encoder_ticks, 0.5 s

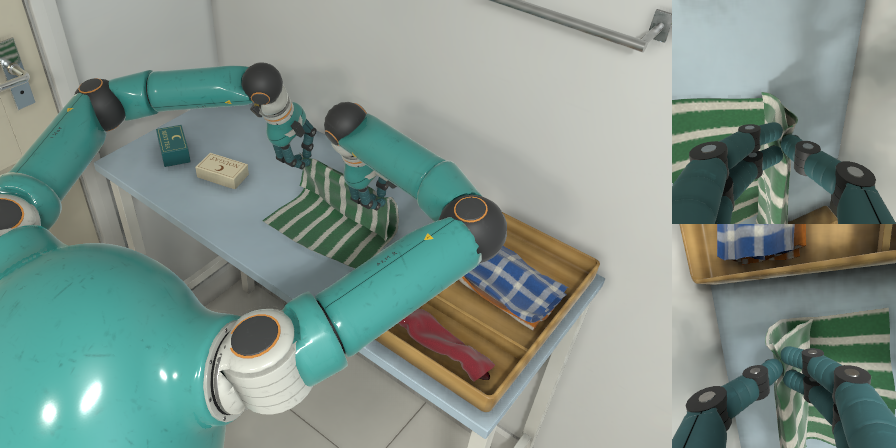R joints 127 63 -81 104 -101 85 82, 606 -150 119, 40 -10 -91, -89 20 -41, 0, tips 0 -10 146, 12 5 147, -12 6 147. L joints 119 47 -67 88 -106 84 54, 647 37 120, 41 -10 -91, 88 -20 42, 0, tips 0 6 146, 12 -9 147, -12 -8 147. Torso joints 315. Base. Camera -309 -545 966, 65 34 -68, 47 -88 1
3491,2770,1130,3226,896,3017,2979,0,0,-10,146,12,5,147,-12,6,147,3406,2586,1288,3047,837,3005,2665,0,0,6,146,12,-9,147,-12,-8,147,315,0,0,2048

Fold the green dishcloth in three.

3487,2769,1128,3222,892,3012,2977,1,0,5,139,12,-6,142,-12,-5,142,3403,2583,1286,3041,832,2999,2662,0,0,-9,138,12,1,142,-12,5,142,315,0,0,2048
